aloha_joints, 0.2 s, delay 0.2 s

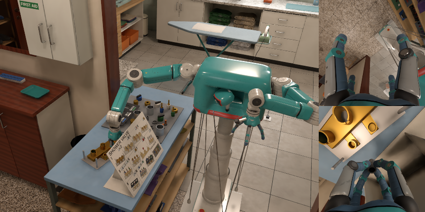R joints 46 78 -67 72 93 -65 -77, 436 -581 118, 1 -1 -100, 17 98 -1, 13, tips 0 -13 123, 13 0 123, 0 13 123, -13 0 123. L joints 88 49 -59 109 -78 102 -10, 398 139 390, 0 0 -100, 0 -100 0, 126, tips 0 73 123, 73 0 123, 0 -73 123, -73 0 123. Torso joints 558. Base. Camera 1687 106 1348, -79 -27 -55, -33 94 2
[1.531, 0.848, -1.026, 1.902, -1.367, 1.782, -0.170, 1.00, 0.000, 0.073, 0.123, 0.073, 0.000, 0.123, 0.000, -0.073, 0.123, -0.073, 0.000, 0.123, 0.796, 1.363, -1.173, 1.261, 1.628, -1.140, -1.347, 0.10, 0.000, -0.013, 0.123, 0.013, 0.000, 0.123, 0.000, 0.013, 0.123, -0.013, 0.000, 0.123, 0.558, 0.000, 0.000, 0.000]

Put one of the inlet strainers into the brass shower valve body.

[1.534, 0.854, -1.022, 1.920, -1.361, 1.782, -0.155, 1.00, 0.000, 0.073, 0.123, 0.073, 0.000, 0.123, 0.000, -0.073, 0.123, -0.073, 0.000, 0.123, 0.791, 1.377, -1.171, 1.283, 1.628, -1.134, -1.338, 0.00, 0.000, -0.001, 0.117, -0.002, -0.001, 0.114, 0.000, -0.004, 0.113, 0.003, 0.000, 0.114, 0.558, 0.070, 0.002, -0.087]
